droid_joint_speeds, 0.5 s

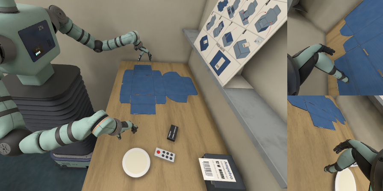R joints 22 35 -7 94 74 -84 3, 510 -280 852, 0 0 -100, 82 57 0, 57, tips 13 5 105, 18 74 106, 4 74 106. L joints 33 30 1 84 46 -97 53, 578 373 898, -5 -2 -100, -94 -33 5, 81, tips 13 10 103, 18 -89 104, 3 -90 105. Torso joints 287. Base. Camera 582 -599 1405, 0 73 -68, 100 3 3

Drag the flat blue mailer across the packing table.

[0.44, -0.38, -0.28, -0.24, -0.54, -0.13, 0.69, 0.07, 0.000, -0.013, -0.001, 0.000, 0.012, -0.001, 0.000, 0.005, -0.001, 0.01, -0.01, -0.04, -0.10, -0.06, 0.13, -0.04, 0.00, 0.000, 0.000, 0.000, 0.000, 0.000, 0.000, 0.000, 0.000, 0.000, 0.001, 0.000, 0.000, 0.000]
